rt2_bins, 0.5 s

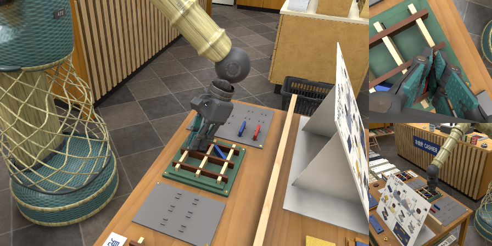R 868 -311 40, -26 -26 -93, -69 72 -1, 7. Camera 1062 -936 575, -29 76 -58, 93 36 2

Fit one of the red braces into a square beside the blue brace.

0 129 128 128 127 129 128 205
